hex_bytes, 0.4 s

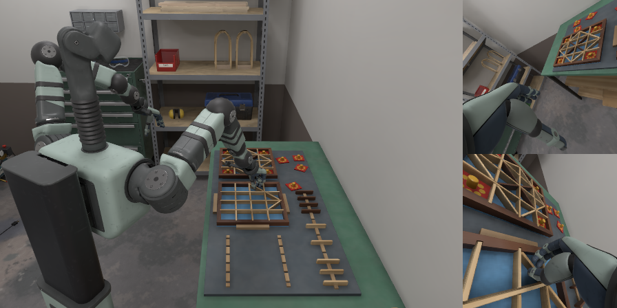R 113 794 1162, 4 100 -3, 67 -1 75, 9, tips 12 28 105, 19 50 105, 5 50 106, -8 36 47. L -313 581 1256, 0 100 0, -49 0 -87, 81, tips 13 10 103, 18 -89 104, 3 -89 105, -11 -90 102. Base. Camera 834, 0 48 88, 100 -1 0

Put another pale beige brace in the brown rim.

6207376A680081D733CA98047F880080080080080D80D7FE8017EB8467F8801801800800800000800800800800800800800800800800800800800800800
